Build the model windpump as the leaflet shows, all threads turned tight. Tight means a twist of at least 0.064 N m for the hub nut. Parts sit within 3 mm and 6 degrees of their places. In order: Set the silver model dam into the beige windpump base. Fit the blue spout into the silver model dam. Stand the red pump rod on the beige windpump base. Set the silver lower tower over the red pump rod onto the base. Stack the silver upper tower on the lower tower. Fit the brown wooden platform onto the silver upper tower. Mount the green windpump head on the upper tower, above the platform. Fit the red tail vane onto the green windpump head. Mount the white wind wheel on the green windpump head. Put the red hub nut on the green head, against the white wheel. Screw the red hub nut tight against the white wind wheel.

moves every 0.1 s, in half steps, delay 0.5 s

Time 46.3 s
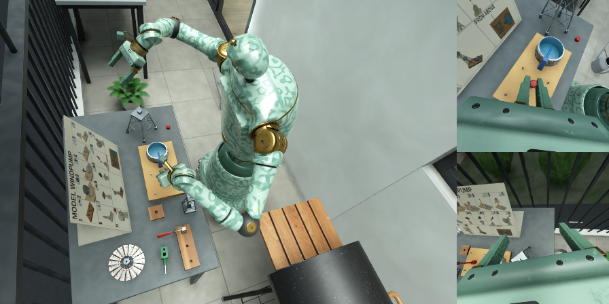C556 R427709459440569460444500583103e475702545 L483756381460576552579500561013e567738324

hold
L500500500500500500500
hold
hold
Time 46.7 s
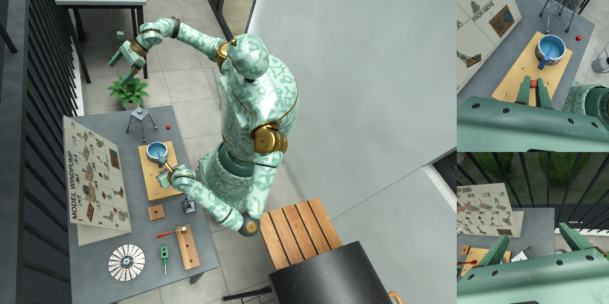C556 R427709459440569460444500583103e475702545 L483758381460576552579500561013e568739324

R502498501
L500498500500500500500
hold
hold
hold
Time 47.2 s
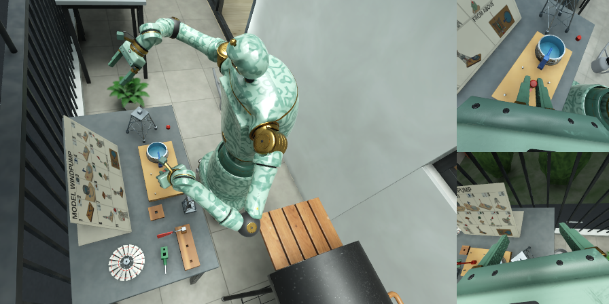C556 R427709459440569460444500583103e475702545 L483758381460576552579500561013e568739324

L502500501500500500514
hold
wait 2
R504502499501500498484 L502496499
R516516496501496498500 L509486490
